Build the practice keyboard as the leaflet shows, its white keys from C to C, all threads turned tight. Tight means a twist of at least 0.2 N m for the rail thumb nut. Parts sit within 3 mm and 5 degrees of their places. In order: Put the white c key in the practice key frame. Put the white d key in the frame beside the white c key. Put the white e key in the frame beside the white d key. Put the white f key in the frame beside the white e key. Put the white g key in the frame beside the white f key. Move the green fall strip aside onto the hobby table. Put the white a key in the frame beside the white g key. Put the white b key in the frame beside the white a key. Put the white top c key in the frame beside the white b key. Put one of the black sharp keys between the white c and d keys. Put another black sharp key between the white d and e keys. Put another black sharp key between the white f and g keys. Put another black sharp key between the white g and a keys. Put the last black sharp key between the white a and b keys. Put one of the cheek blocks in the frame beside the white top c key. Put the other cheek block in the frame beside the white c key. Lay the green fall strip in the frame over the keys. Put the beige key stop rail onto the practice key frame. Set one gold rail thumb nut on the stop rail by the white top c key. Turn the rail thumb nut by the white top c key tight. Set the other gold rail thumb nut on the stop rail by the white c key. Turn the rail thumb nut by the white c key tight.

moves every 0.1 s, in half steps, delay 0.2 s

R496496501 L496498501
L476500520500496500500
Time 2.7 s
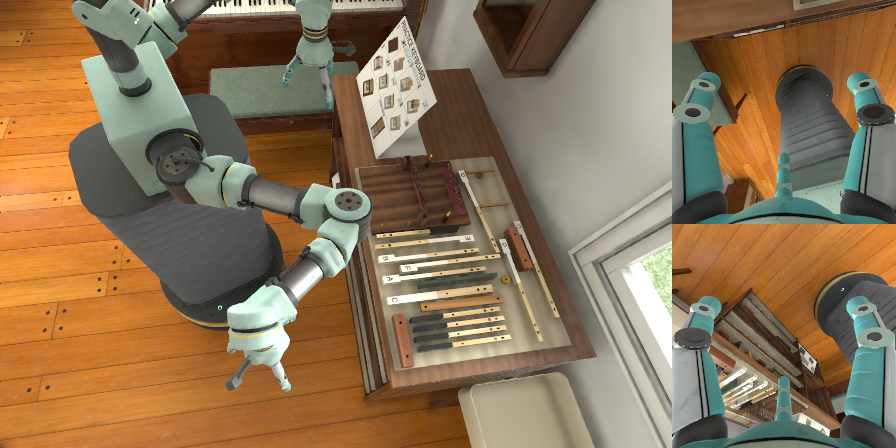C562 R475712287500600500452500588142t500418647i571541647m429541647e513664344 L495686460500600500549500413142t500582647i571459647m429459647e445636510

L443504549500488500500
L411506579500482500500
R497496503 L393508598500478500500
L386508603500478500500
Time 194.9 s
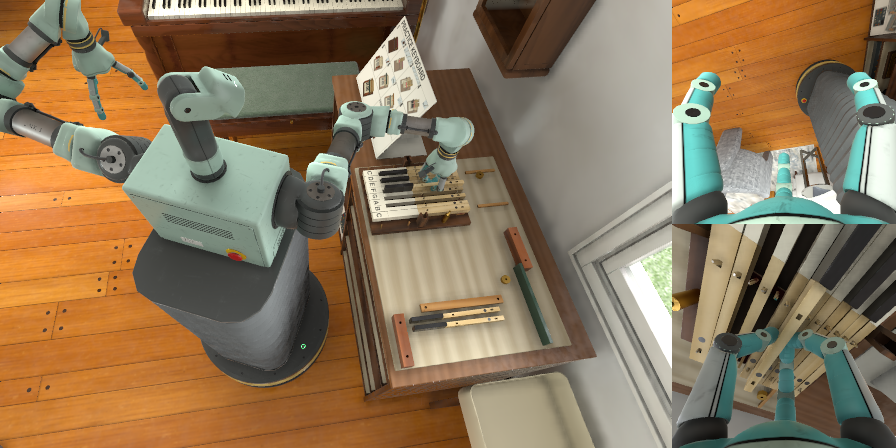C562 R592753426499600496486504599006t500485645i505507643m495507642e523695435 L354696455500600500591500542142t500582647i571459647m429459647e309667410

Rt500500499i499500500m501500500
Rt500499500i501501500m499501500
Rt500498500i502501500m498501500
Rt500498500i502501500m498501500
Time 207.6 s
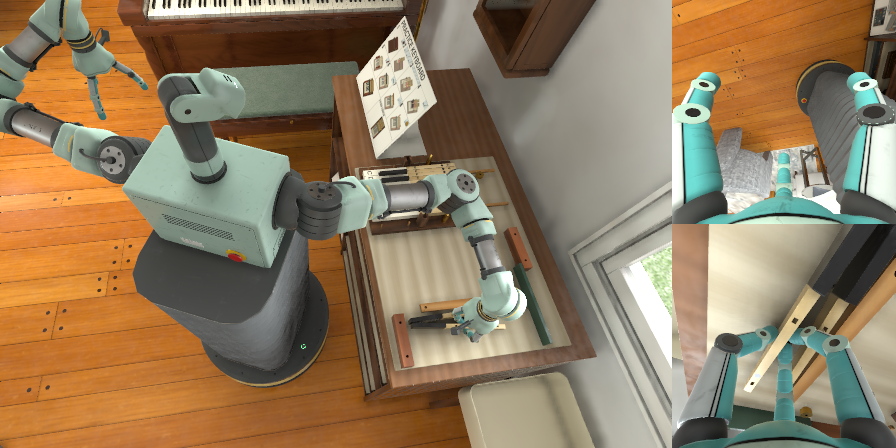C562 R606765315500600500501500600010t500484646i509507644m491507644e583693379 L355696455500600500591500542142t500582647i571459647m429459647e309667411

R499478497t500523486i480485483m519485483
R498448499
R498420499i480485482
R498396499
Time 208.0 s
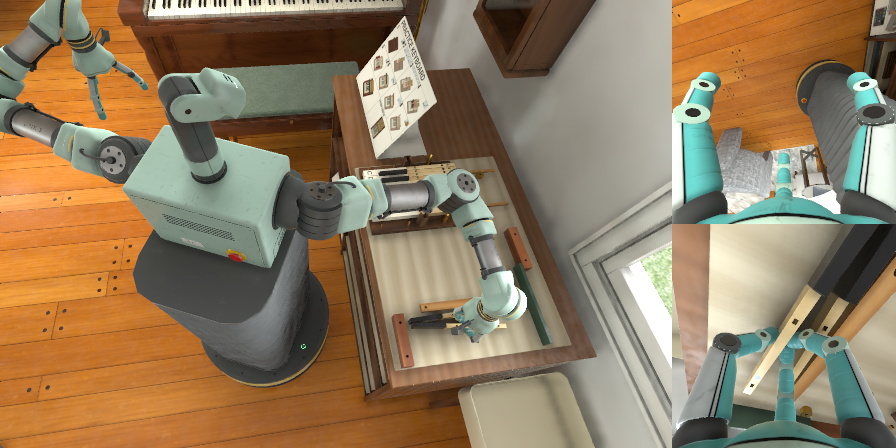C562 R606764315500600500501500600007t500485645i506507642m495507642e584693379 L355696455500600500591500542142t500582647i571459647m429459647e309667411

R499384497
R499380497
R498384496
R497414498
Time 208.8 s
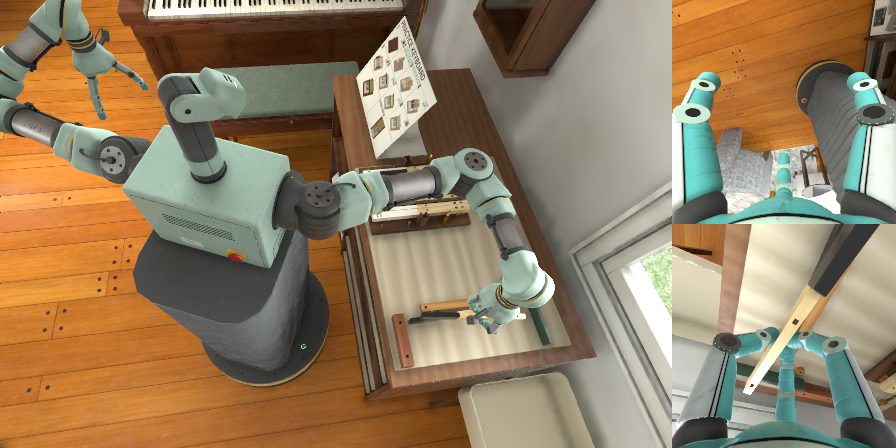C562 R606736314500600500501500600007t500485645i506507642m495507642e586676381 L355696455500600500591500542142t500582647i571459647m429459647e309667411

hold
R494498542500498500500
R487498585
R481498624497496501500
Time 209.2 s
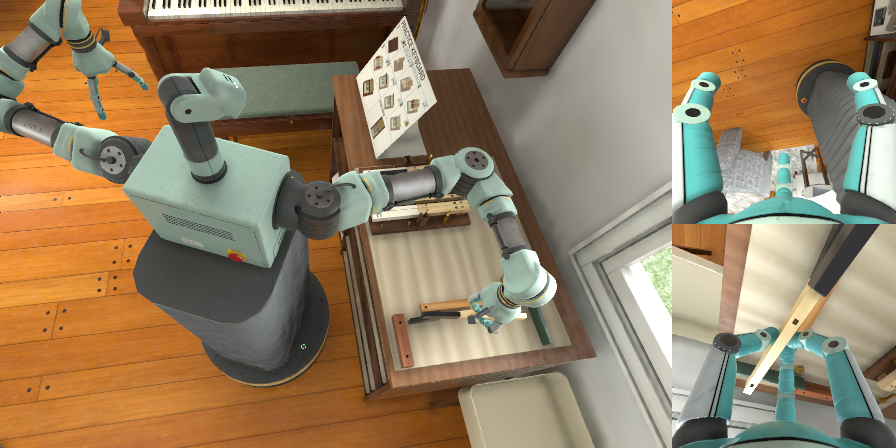C562 R606735315500600500501500600007t500485645i506507642m495507642e585675382 L355696455500600500591500542142t500582647i571459647m429459647e309667411

R477496638497494501500
R476496642497494501500
R477496641497494501500
R477498641
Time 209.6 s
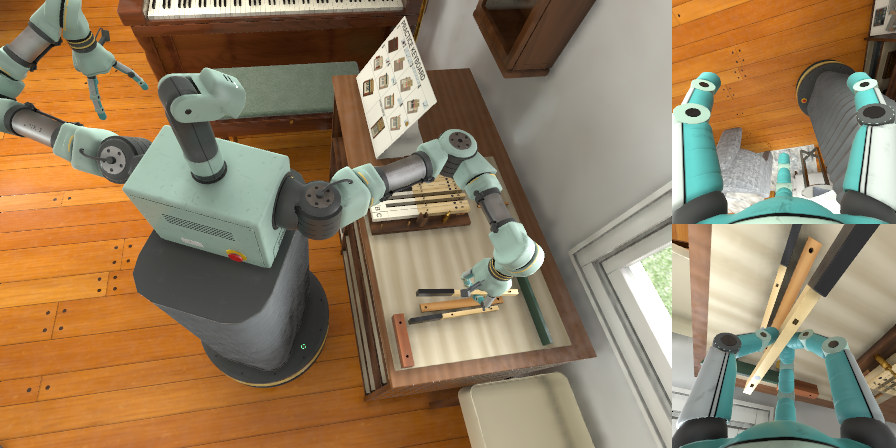C562 R604735333500600498498502600007t500485645i506507642m495507642e579676395 L355696455500600500591500542142t500582647i571459647m429459647e309667411

R477498641499496502500
R477498641499494502500
R477498641499494502500
R477500641499494502500
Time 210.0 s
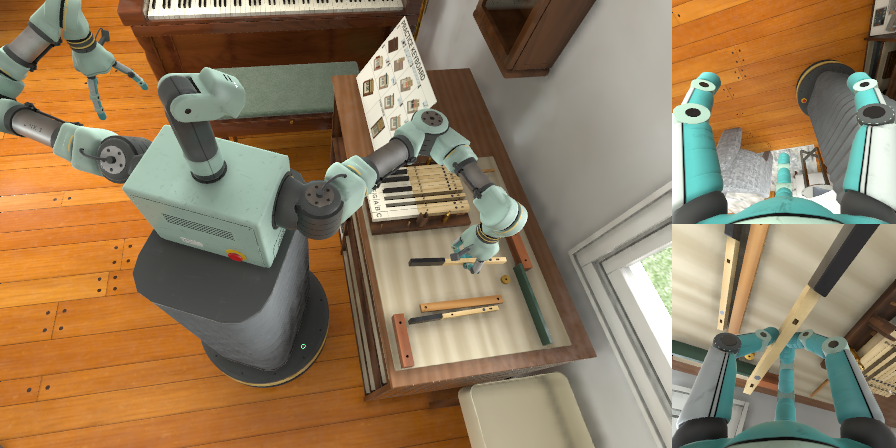C562 R600735358500600497495503600007t500485645i506507642m495507642e562679417 L355696455500600500591500542142t500582647i571459647m429459647e309667410

R476500642499494502500
R477500641497494501500
R477500641
R477500641497494501500
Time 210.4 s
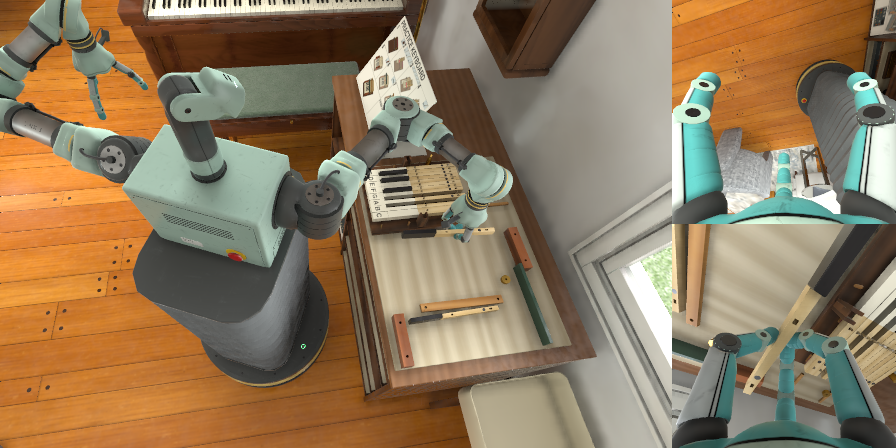C562 R597735377499600496493504600007t500485645i506507642m495508642e550681426 L355696455500600500591500542142t500582647i571459647m429459647e309667410

R477500641
R478500643500494500500
R480504637500494500500
R483522618
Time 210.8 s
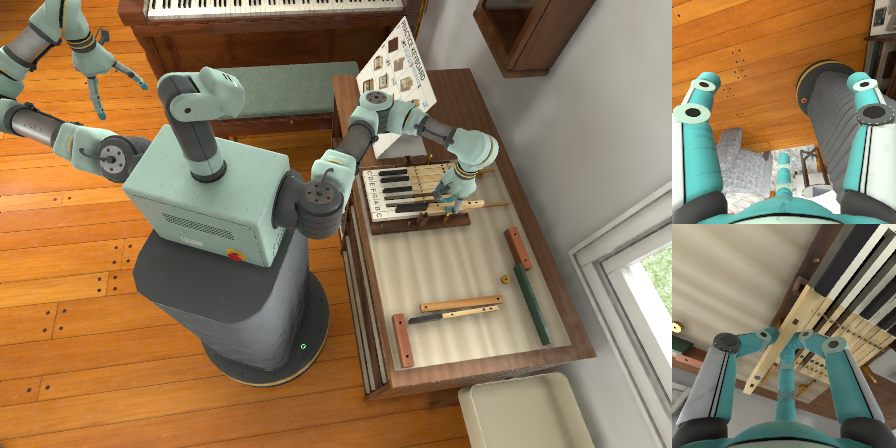C562 R594736402499600494490506599007t500485645i506507642m495508642e532685435 L354696455500600500591500542142t500582647i571459647m429459647e309667410

R487544589500496500500
R491564554
R495574526
R500558507
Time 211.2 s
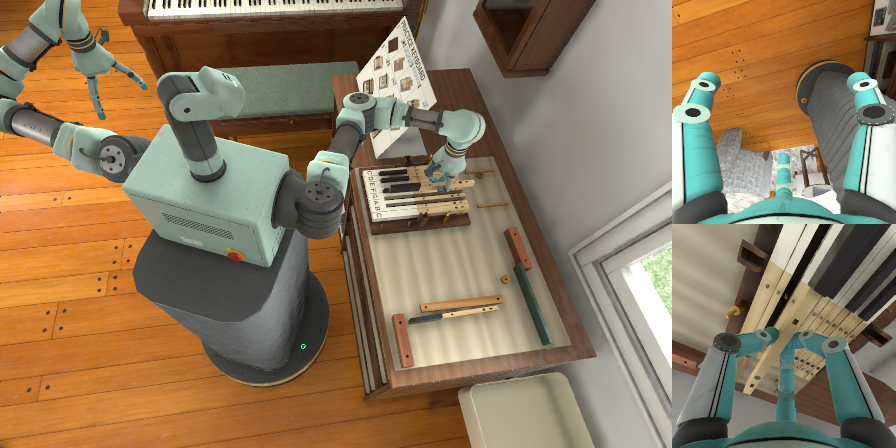C562 R591741418499600493487507599007t500485645i506507642m495508642e524691436 L354696455500600500591500542142t500582647i571459647m429459647e309667410

R500534500
hold
hold
hold
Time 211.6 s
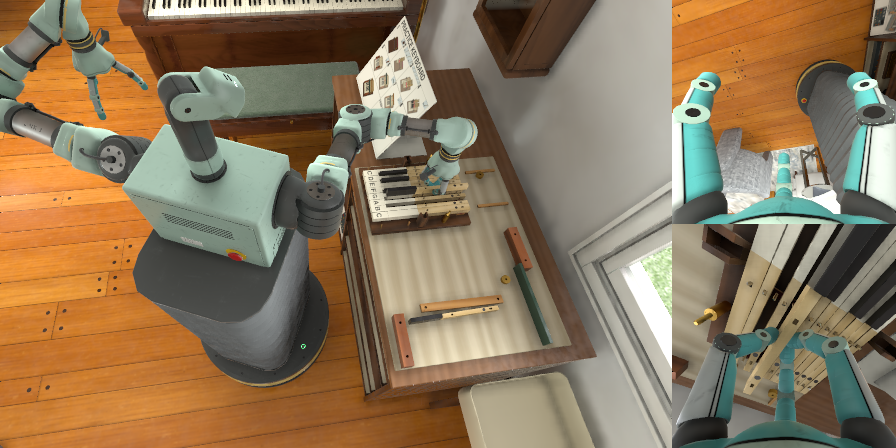C562 R591748420499600493487507599007t500485645i506507642m495508642e523697435 L354696455500600500591500542142t500582647i571459647m429459647e309667410

hold
hold
hold
R502498497
R505498496
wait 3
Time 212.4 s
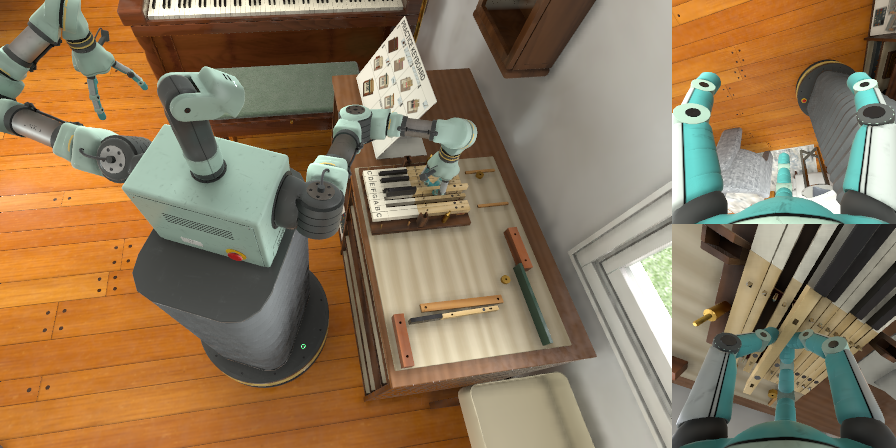C562 R591749420499600494487506599007t500485645i506507642m495508642e523698435 L354696455500600500591500542142t500582647i571459647m429459647e309667410

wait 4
R501502498
R501504498
R499506497503500499500
R499506497
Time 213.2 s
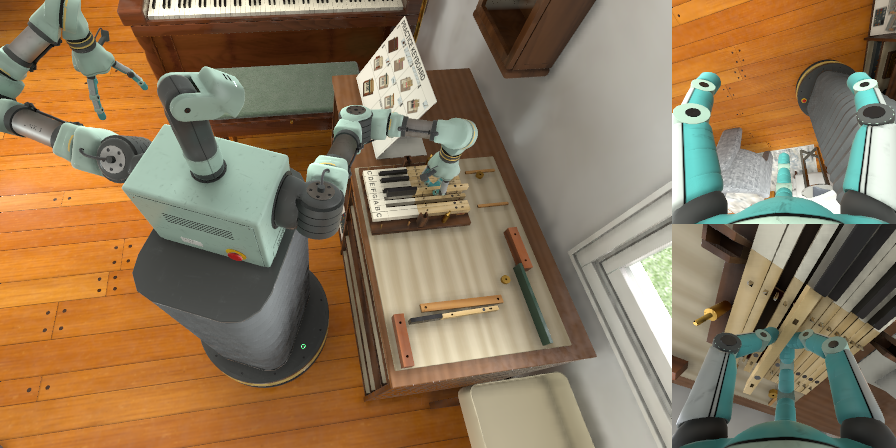C562 R591749419499600494487506599007t500485645i506507642m495508642e524698435 L354696455500600500591500542142t500582647i571459647m429459647e309667410

R499510497
R499514497
R501520498
R501520498
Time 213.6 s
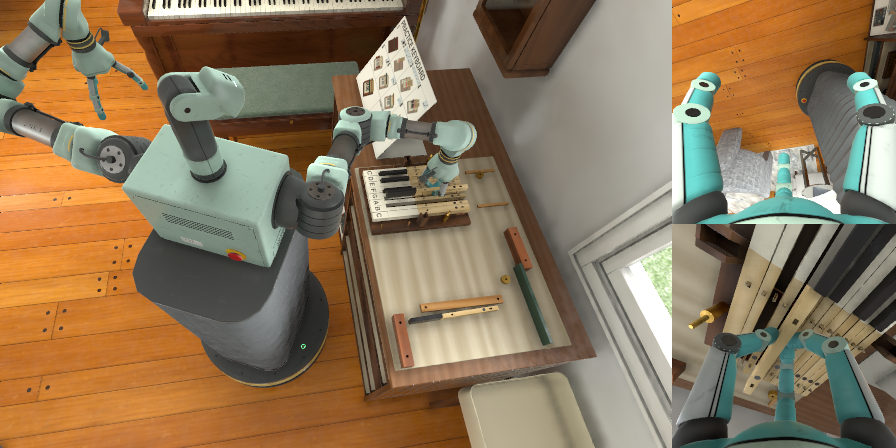C562 R591750419500600495487505599007t500485645i506507642m495508642e523699434 L354696455500600500591500542142t500582647i571459647m429459647e309667410

R501516498
hold
hold
hold
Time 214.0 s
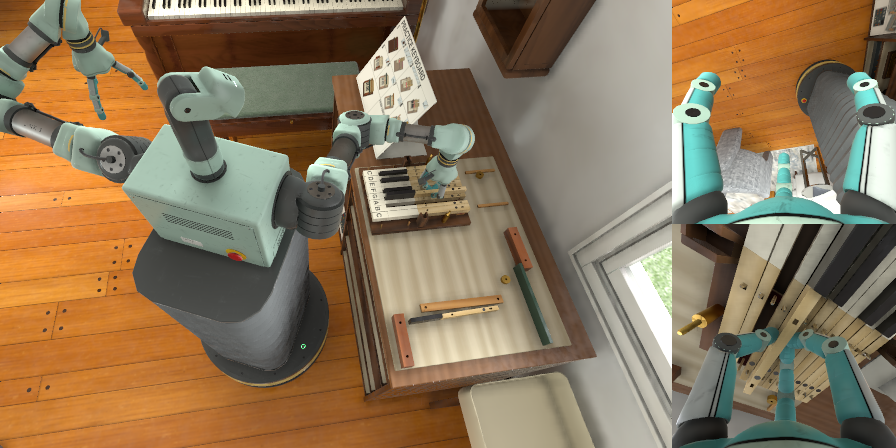C562 R591753420500600495487505599007t500485645i506507642m495508642e523701433 L354696455500600500591500542142t500582647i571459647m429459647e309667410

hold
Rt500512494i489492492m511491492
Rt500500501i499500500m501500500
Rt500498500i501501500m499501500
Rt500498500i502501500m498501500
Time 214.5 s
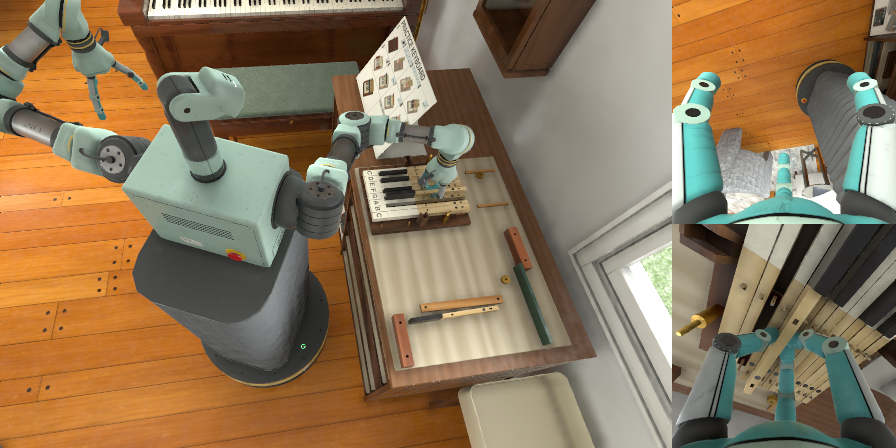C562 R591753420500600495487505599007t500485645i506508642m495508642e523702433 L354696455500600500591500542142t500582647i571459647m429459647e309667410

hold
hold
hold
Rt500499500
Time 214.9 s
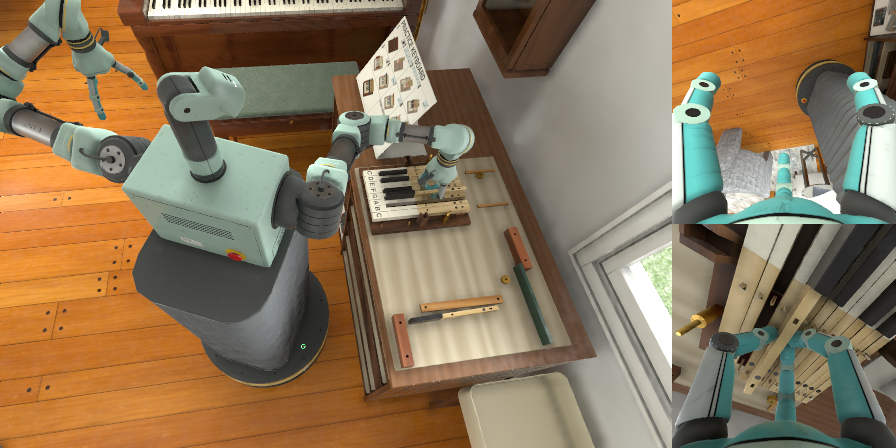C562 R591753420500600495487505599012t500483645i508509643m493510642e523702433 L354696455500600500591500542142t500582647i571459647m429459647e309667410

hold
hold
Rt500494500i507502501m492502501
Rt500491501i512503503m488502503
Rt500490502m489502503
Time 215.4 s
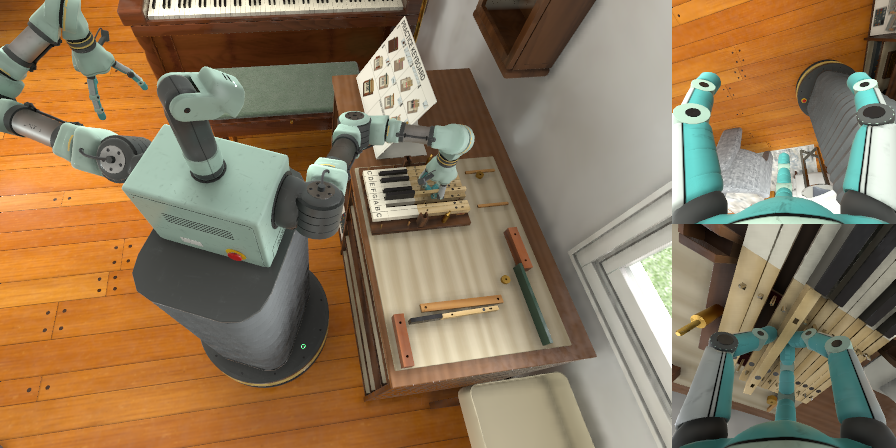C562 R591754420500600495487505599012t500483645i508509642m493510642e523702433 L354696455500600500591500542142t500582647i571459647m429459647e309667410

Rt500493502i508502503m492502503
Rt500500501i507502503m492502503
R502500497t500503500i507502503m492503503
Rt500503500i507502503m492503503
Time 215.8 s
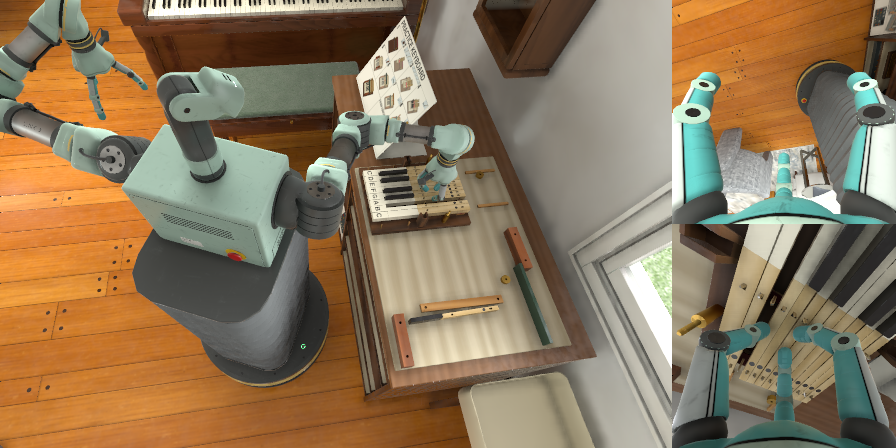C562 R591753420500600495487505599029t500473646i517511644m483511644e523702433 L354696455500600500591500542142t500582647i571459647m429459647e309667410

Ri507502503m493503503
Ri507502503m493502503
Rm494502503
Rm494502503
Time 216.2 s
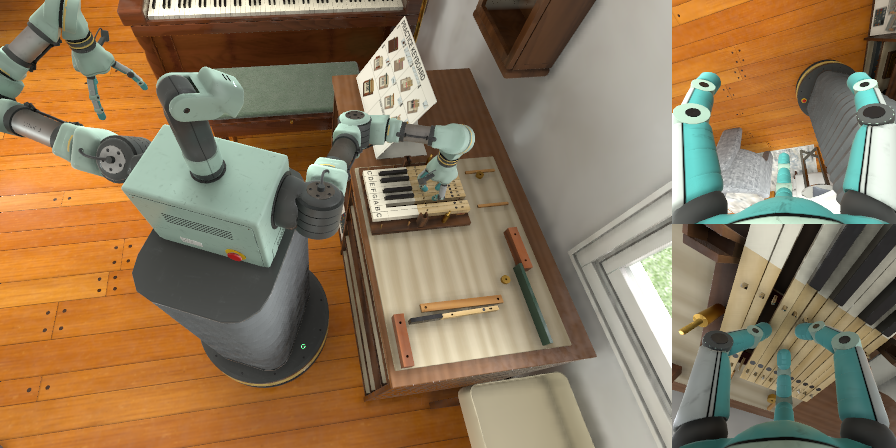C562 R591753419500600495487505599033t500475647i521512646m479512646e523701433 L354696455500600500591500542142t500582647i571459647m429459647e309667410

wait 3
Ri504502501m495503502
R501502498
R501468496i503502501
R502430489t500502500i499500501m499501501
R506412458t500503499i494497498m507496498
R510420423501500498500t500508497i487493494m515492494
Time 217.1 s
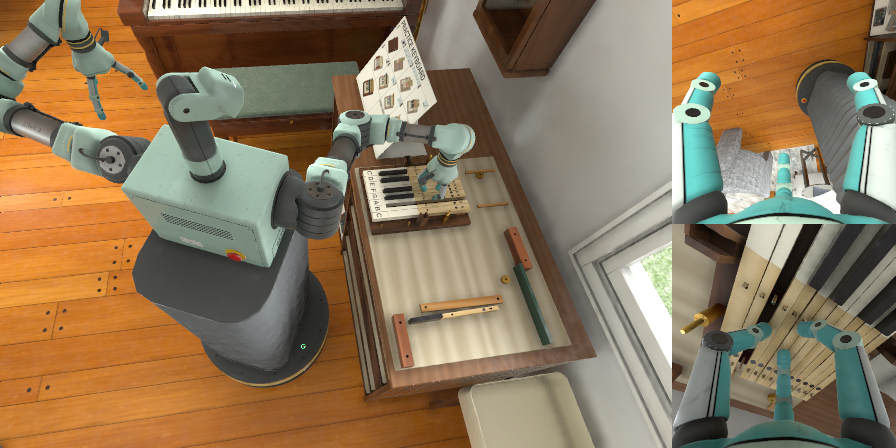C562 R591751419500600495487505599038t500475647i524513648m475514648e523698434 L354696455500600500591500542142t500582647i571459647m429459647e309667411

R515450390t500501500i497499499m503499499
R518474371502498501500
R520490363m495503502
R522496361502498501500e581474472
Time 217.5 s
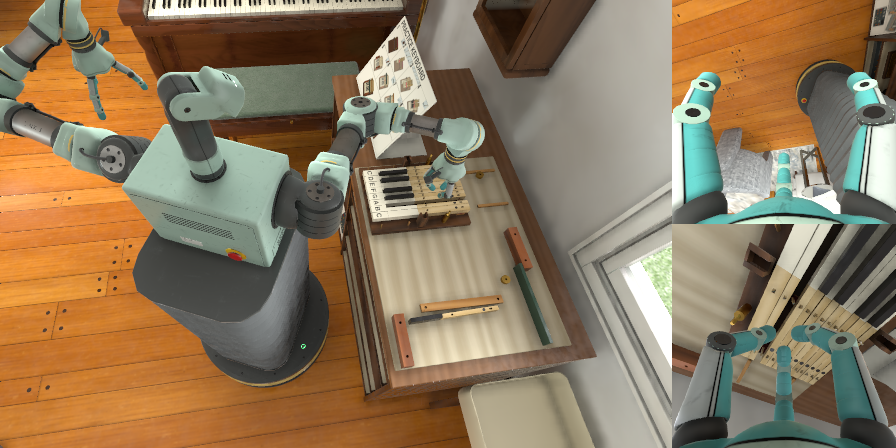C562 R593740408501600495487505599023t500480645i516510645m484509645e529689435 L354696455500600500591500542142t500582647i571459647m429459647e309667410

R520500360502498501500
R520500360
R518504359502498501500
R518508359
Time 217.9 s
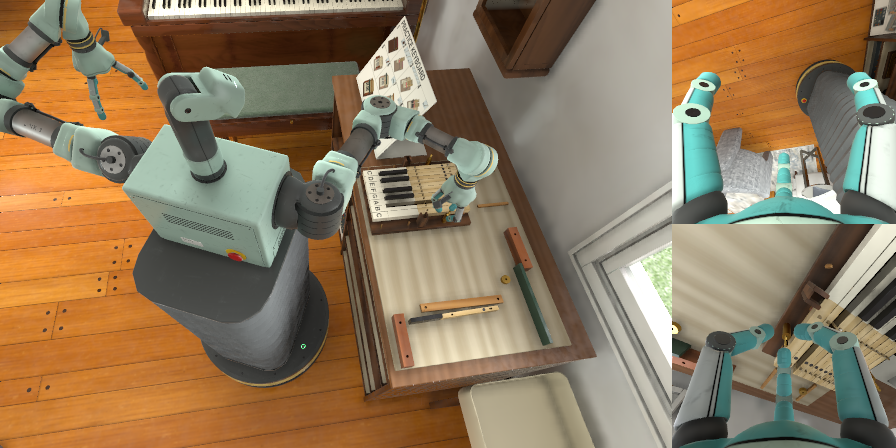C562 R596739387500600497486503599028t500478646i519511646m481511647e543685430 L354696455500600500591500542142t500582647i571459647m429459647e309667410

R520516360503498499500
R520520360
R519524362
R519526362
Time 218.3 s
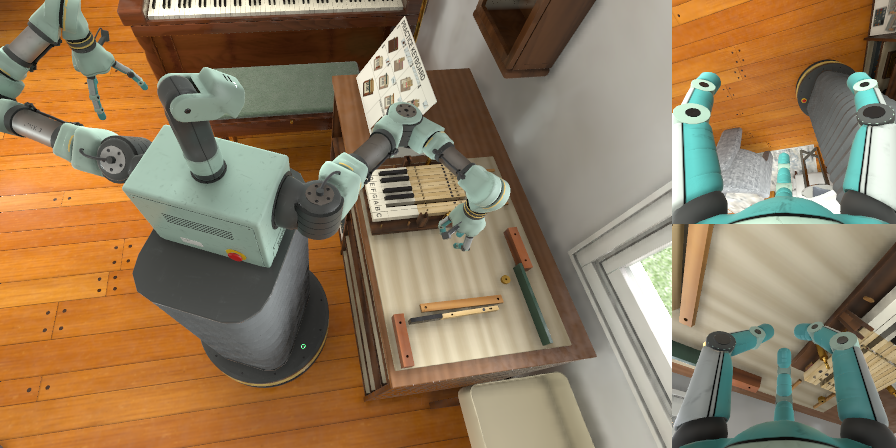C562 R599741366500600498485502599028t500478646i519511647m481511647e558684420 L354696455500600500591500542142t500582647i571459647m429459647e309667410

R520528363502498501500
R518528363
R518526371503498499500
R515522383
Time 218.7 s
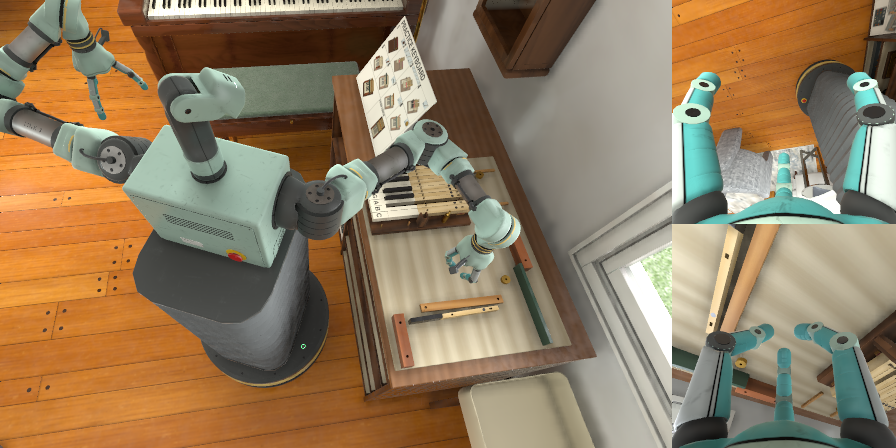C562 R601745347500600499484501599028t500478646i519511647m481511647e568686409 L355696455500600500591500542142t500582647i571459647m429459647e309667410

R511516409
R508510436
R504504462
hold
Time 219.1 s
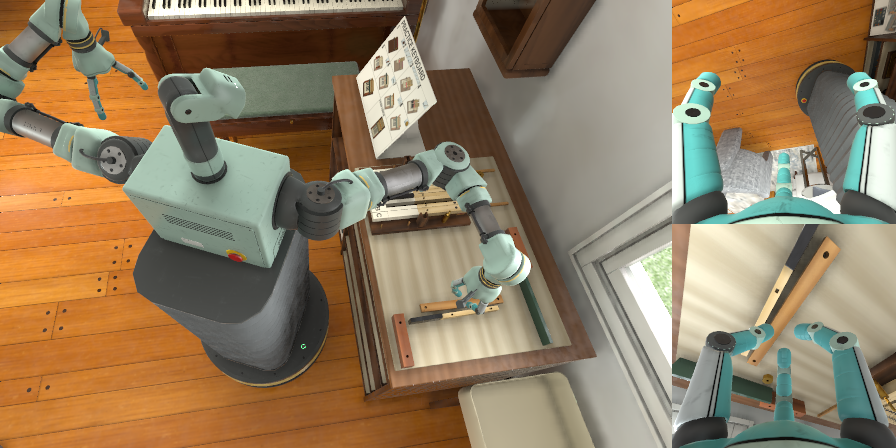C562 R604749329500600500483500599028t500478646i519511647m481511647e579687393 L355696455500600500591500542142t500582647i571459647m429459647e309667411

R500500493
hold
hold
hold
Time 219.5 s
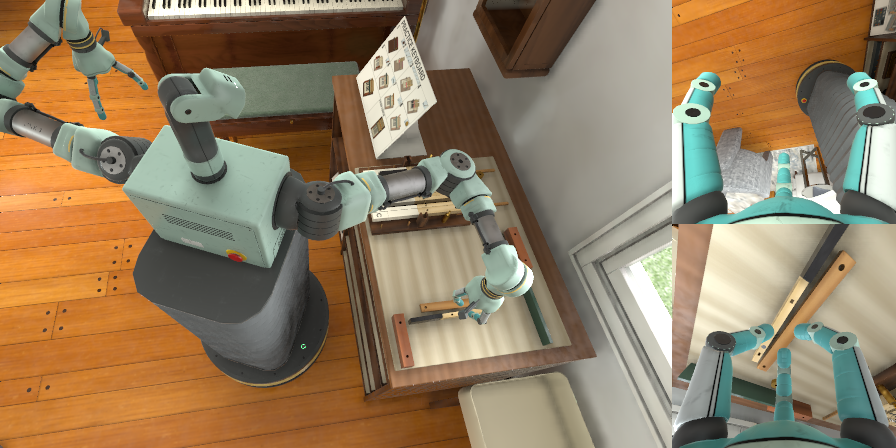C562 R604750324500600500483500599028t500478646i519511647m481511647e581687389 L355696455500600500591500542142t500582647i571459647m429459647e309667411

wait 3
R498498499
hold
hold
R498498499e501488503
Re505462503
Re509438501
Re512426493
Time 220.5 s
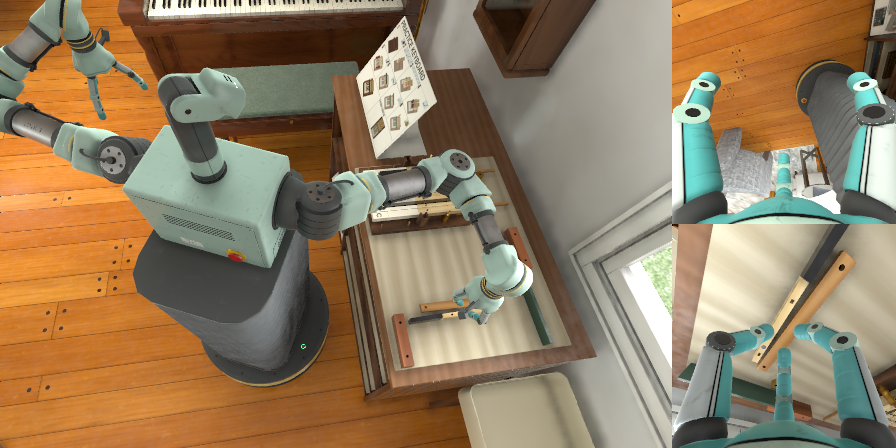C562 R604750324500600500483500599028t500478646i519511647m481511647e581687389 L355696455500600500591500542142t500582647i571459647m429459647e309667411

Re512420489
Re509414487
Re508418484
Re507418478
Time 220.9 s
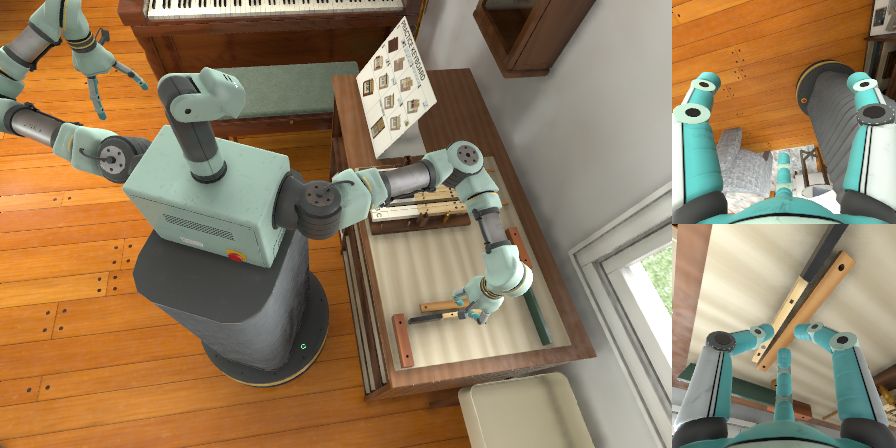C562 R604750324500600500484500599028t500478646i519511647m481511647e582677388 L355696455500600500591500542142t500582647i571459647m429459647e309667411

Re506420473
Re505420467
Re504420462
Re502424456
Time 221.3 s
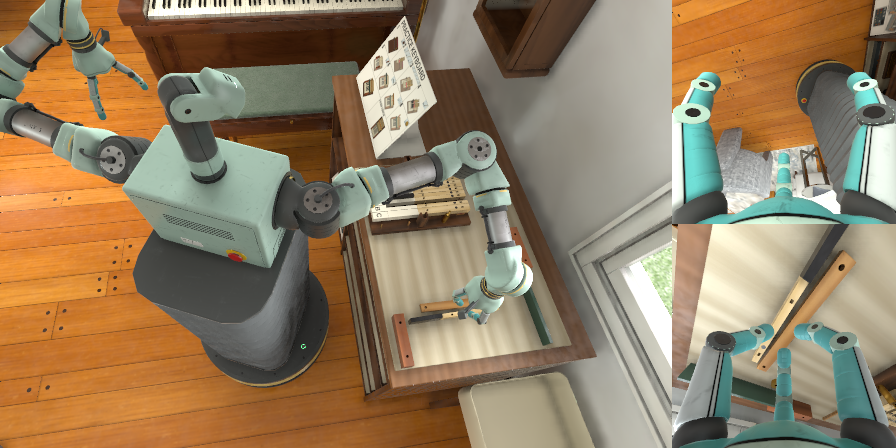C562 R604750324500600500483500599028t500478646i519511647m481511647e584664385 L355696455500600500591500542142t500582647i571459647m429459647e309667411

hold
Re500466478
hold
hold
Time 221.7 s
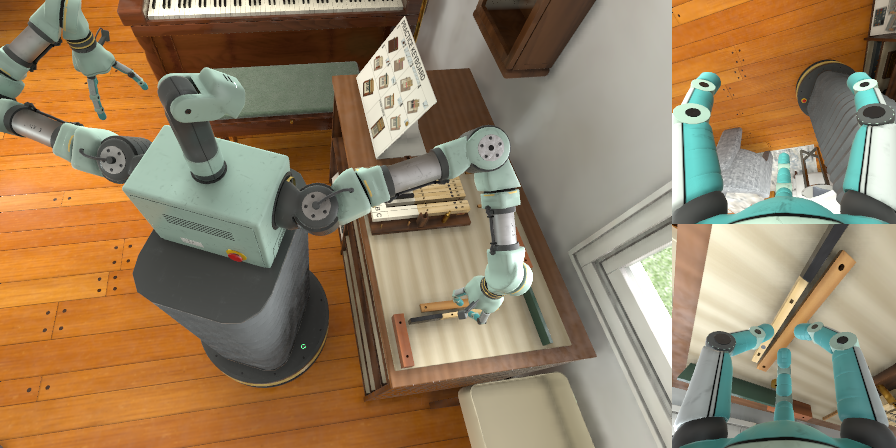C562 R604750324500600500483500599028t500478646i519511647m481511647e584652379 L355696455500600500591500542142t500582647i571459647m429459647e309667411

hold
hold
R535498501
R570498505
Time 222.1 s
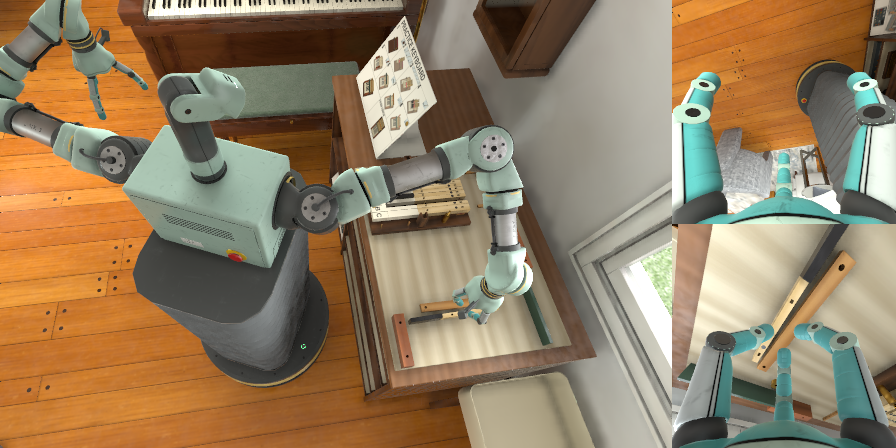C562 R604750324500600500483500599028t500478646i519511647m481511647e584650377 L355696455500600500591500542142t500582647i571459647m429459647e309667411

R603498510
R615498511
R619498511
R618496510
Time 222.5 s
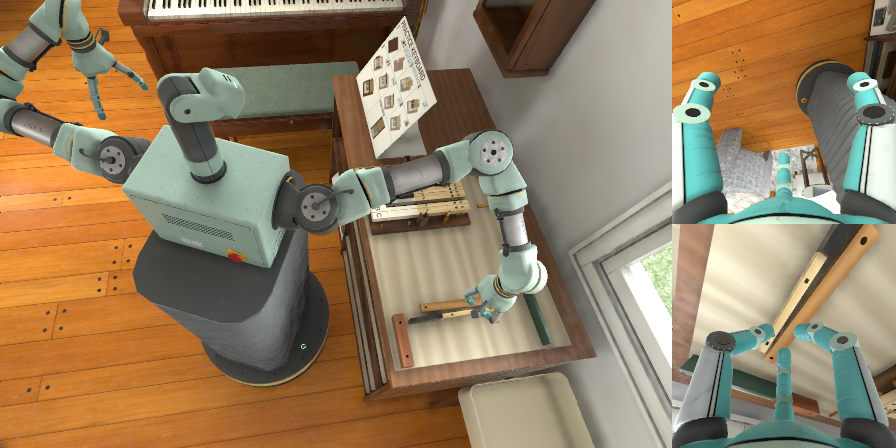C562 R615750325500600500483500599028t500478646i519511647m481511647e585653377 L355696455500600500591500542142t500582647i571459647m429459647e309667411

R609496509
R597496509
R574498508
R552496505
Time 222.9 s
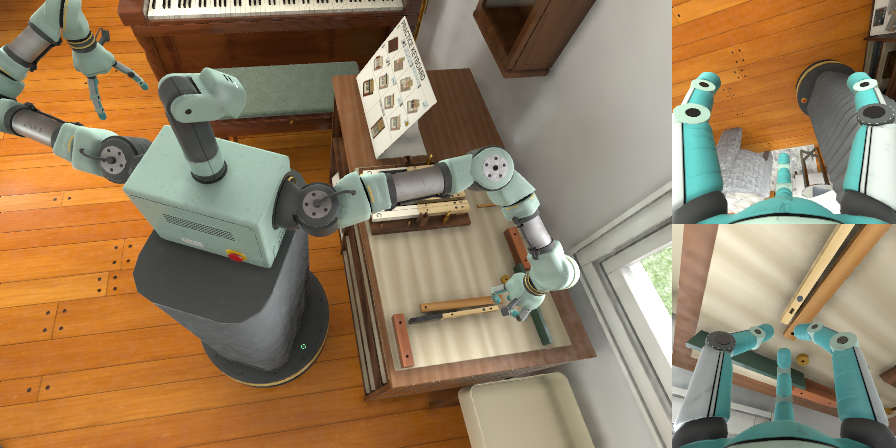C562 R633750327499600500483500599028t500478646i519511647m481511647e588660372 L355696455500600500591500542142t500582647i571459647m429459647e309667411

R529496503
hold
hold
hold
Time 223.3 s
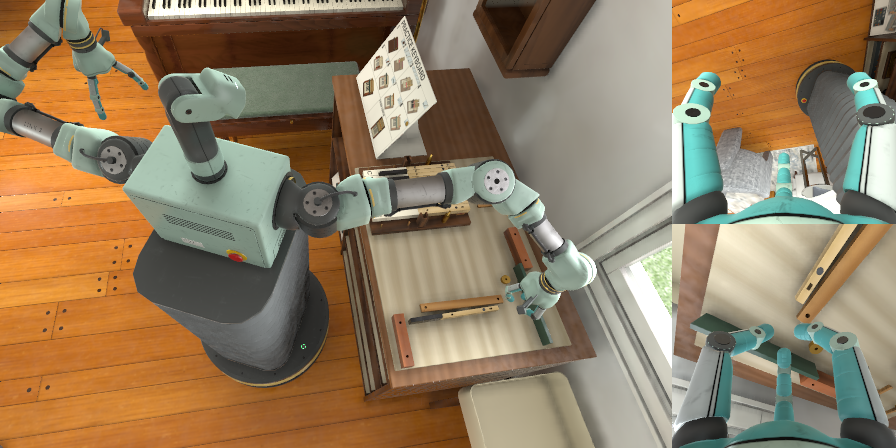C562 R641750328499600500484500599028t500478646i519511647m481511647e589665367 L355696455500600500591500542142t500582647i571459647m429459647e309667411

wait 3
R498530496
R499560494
R500578493
R502572494
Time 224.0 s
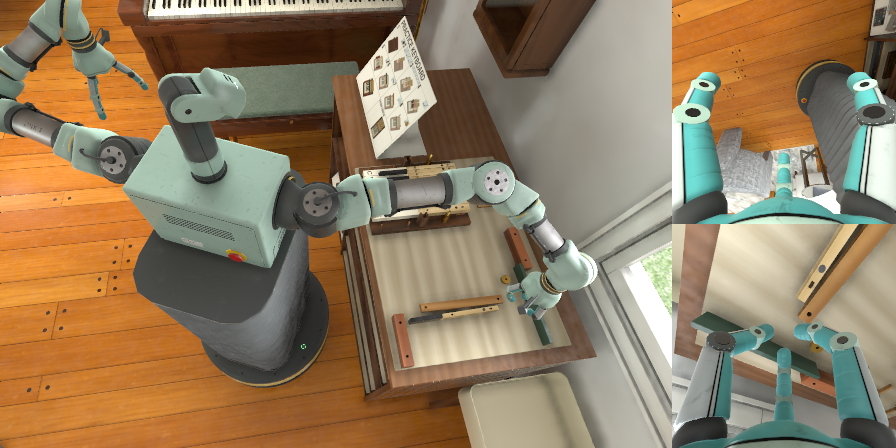C562 R642750328500600500483500599028t500478646i519511647m481511647e589665366 L355696455500600500591500542142t500582647i571459647m429459647e309667411

R499556497
R499540497
R498524499
hold
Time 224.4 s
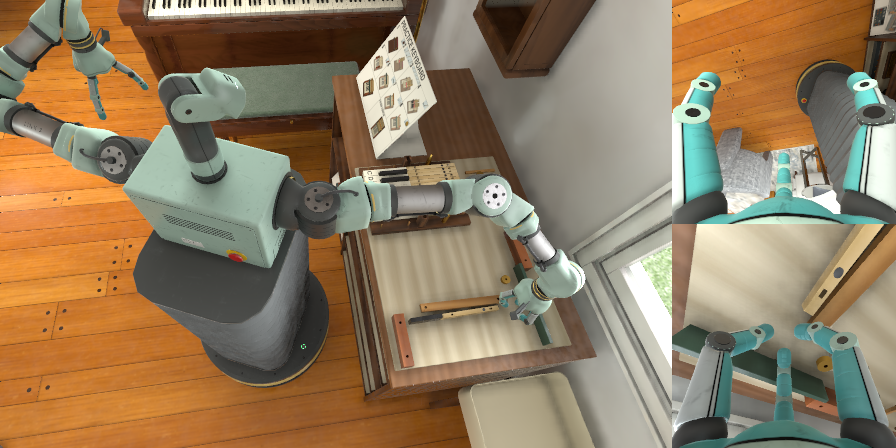C562 R642762327500600500483500599028t500478646i519511647m481511647e590673363 L355696455500600500591500542142t500582647i571459647m429459647e309667411

hold
hold
hold
R496496507
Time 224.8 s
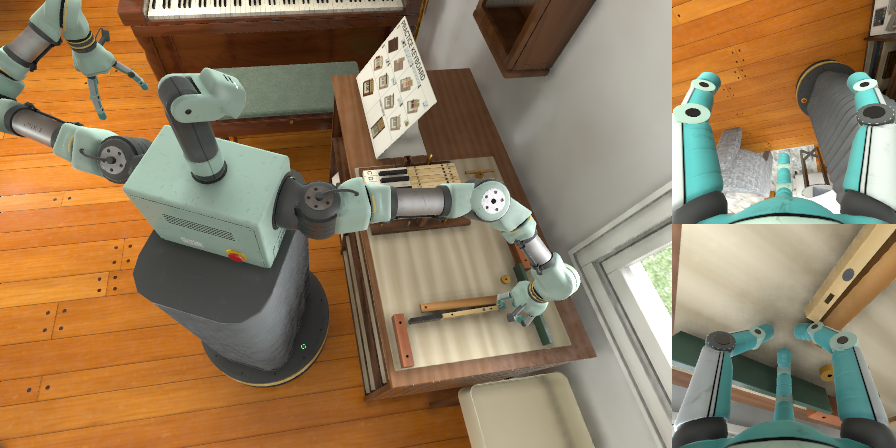C562 R642765327500600500483500599028t500478646i519511647m481511647e590675362 L355696455500600500591500542142t500582647i571459647m429459647e309667411

R496496514
R495496523
R496498524
R495498526
R495496523
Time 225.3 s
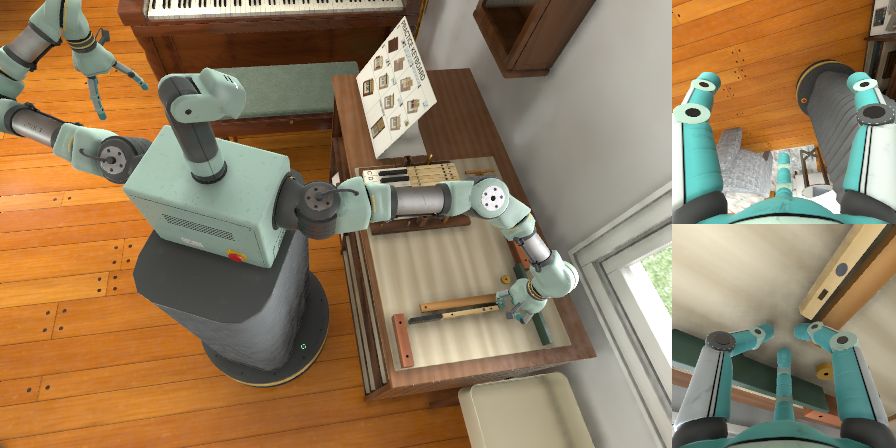C562 R641765330500600500483500599028t500478646i519511647m481511647e590674364 L355696455500600500591500542142t500582647i571459647m429459647e309667411

R495494516
R498486506
R498472499
R498458499
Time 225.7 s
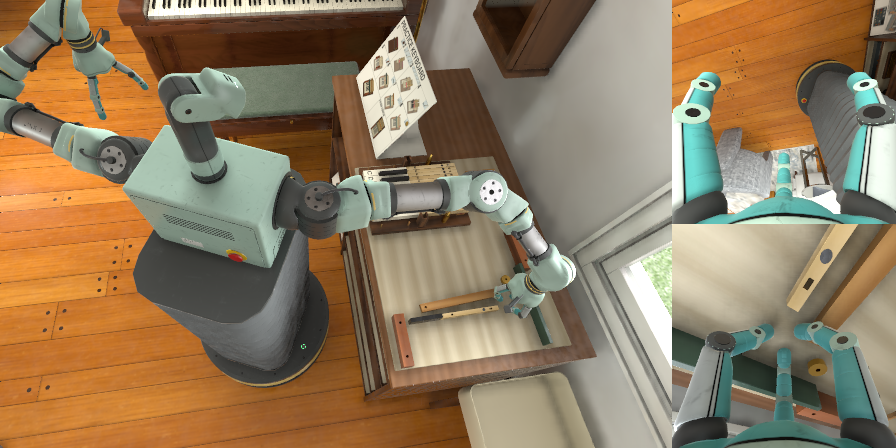C562 R641765333500600500483500599028t500478646i519511647m481511647e589674367 L355696455500600500591500542142t500582647i571459647m429459647e309667411

R498446499
R498444499
R498458499
hold
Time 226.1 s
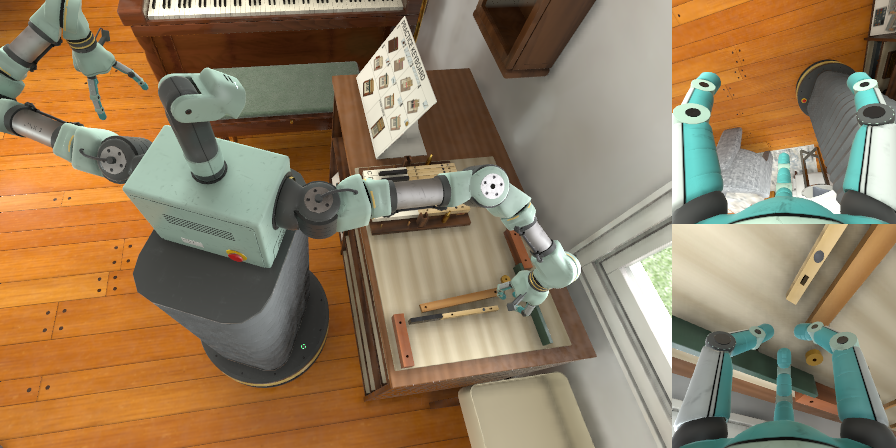C562 R641759333500600500484500599028t500478646i519511647m481511647e589671368 L355696455500600500591500542142t500582647i571459647m429459647e309667411

hold
R499494497
hold
hold
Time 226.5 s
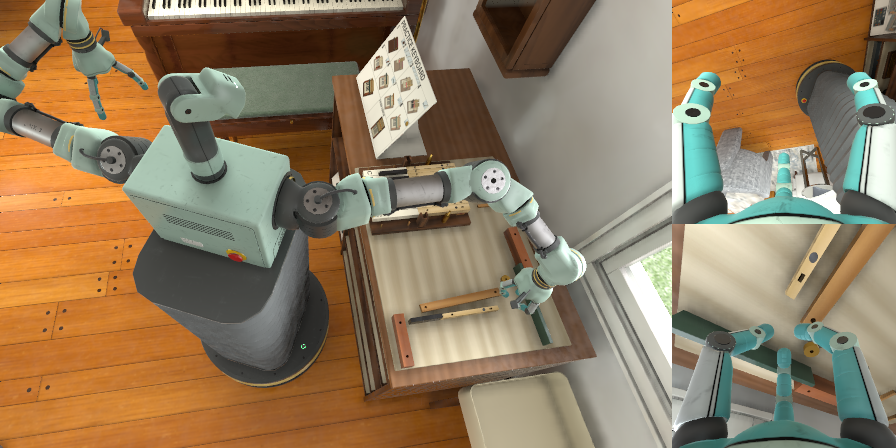C562 R641755332500600500483500599028t500478646i519511647m481511647e589668369 L355696455500600500591500542142t500582647i571459647m429459647e309667411

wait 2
R474476492
R447458487e489444528
R413456479
R390470474
R375486471
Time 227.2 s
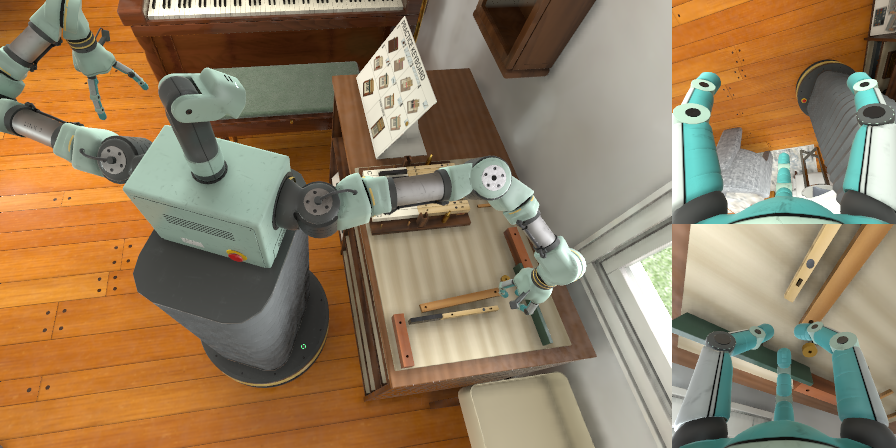C562 R638753332500600500484500599028t500478646i519511647m481511647e588665371 L355696455500600500591500542142t500582647i571459647m429459647e309667411

R372494469
R378496471
R390498474
R413498479
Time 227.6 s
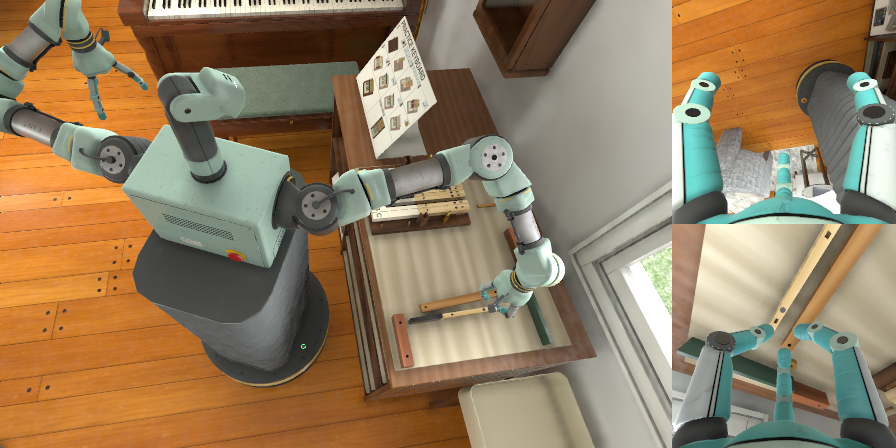C562 R621750328501600500484500599028t500478646i519511647m481511647e586654376 L355696455500600500591500542142t500582647i571459647m429459647e309667411

R439498484
R465498491
hold
hold
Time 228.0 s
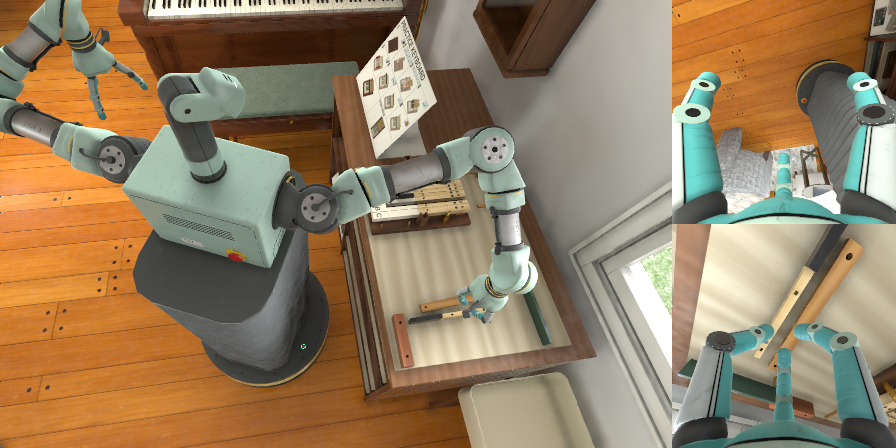C562 R605750324500600500484500599028t500478646i519511647m481511647e584649376 L355696455500600500591500542142t500582647i571459647m429459647e309667411

hold
hold
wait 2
R499530497
R499560497
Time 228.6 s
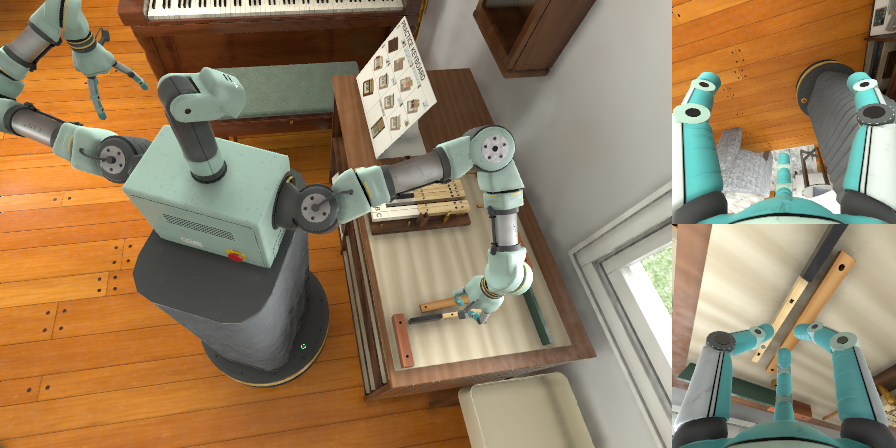C562 R604750324500600500483500599028t500478646i519511647m481511647e584649377 L355696455500600500591500542142t500582647i571459647m429459647e309667411

R499576497
R499570497
R499554497
R498540499
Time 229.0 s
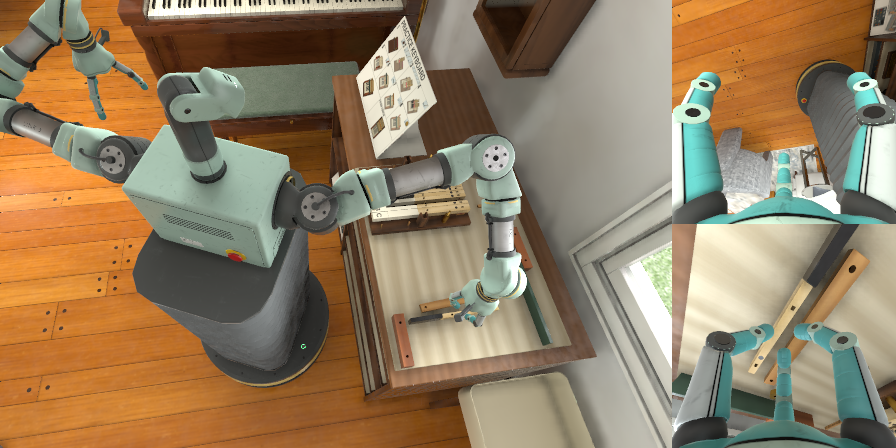C562 R604758324500600500483500599028t500478646i519511647m481511647e586653375 L355696455500600500591500542142t500582647i571459647m429459647e309667411

R498524499
hold
hold
hold
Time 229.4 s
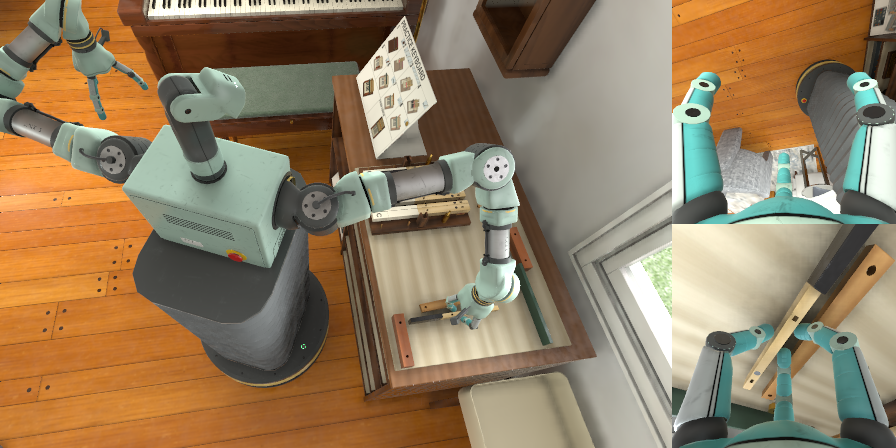C562 R604765324500600500483500599028t500478646i519511647m481511647e587658372 L355696455500600500591500542142t500582647i571459647m429459647e309667411

hold
Rt500508500i493496500m507495500
Rt500511500i490494500m510494500
Rt500504500i497498499m504498499
Rt500506496i492495494m509495494
Rt500516490i481487485m519487485
